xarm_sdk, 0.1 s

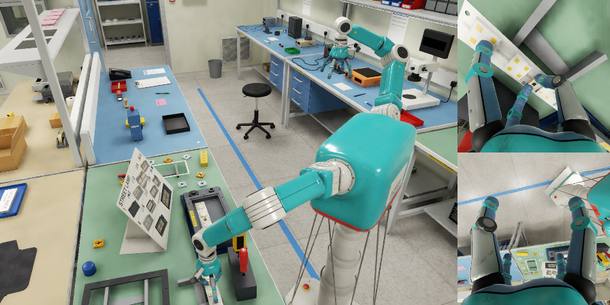R 318 -374 540, 0 0 -100, 0 100 0, 126, tips 0 -73 123, 72 0 123, 0 72 123, -72 0 123. L 262 615 57, -1 0 -100, 55 83 -1, 10, tips 0 12 123, 79 0 120, 0 -11 124, -84 0 118. Base. Camera -299 1141 1071, 56 -64 -53, -77 -64 -3
right.set_servo_cartesian([318.0, -373.5, 540.1, -179.9, 0.0, -180.0])
right.set_gripper_position(850)
right.move_thumb(0.0, -72.6, 123.2)
right.move_index(72.4, 0.0, 123.3)
right.move_middle(0.0, 72.4, 123.3)
right.move_ring(-72.4, 0.0, 123.3)
left.set_servo_cartesian([262.1, 615.1, 56.7, -179.6, -0.7, 146.4])
left.set_gripper_position(64)
left.move_thumb(0.0, 11.6, 123.3)
left.move_index(79.4, 0.0, 119.9)
left.move_middle(0.0, -11.4, 123.8)
left.move_ring(-84.3, 0.0, 117.6)
base.move(0.0, 0.0, 0.0)

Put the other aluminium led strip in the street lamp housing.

right.set_servo_cartesian([317.9, -373.8, 540.1, -180.0, 0.0, -180.0])
right.move_ring(-72.3, 0.0, 123.3)
left.set_servo_cartesian([266.6, 599.2, 94.6, -179.5, -0.7, 142.4])
left.set_gripper_position(0)
left.move_thumb(0.0, 4.4, 119.7)
left.move_index(79.9, 0.0, 119.4)
left.move_middle(0.0, -1.4, 118.8)
left.move_ring(-81.3, 0.0, 119.6)
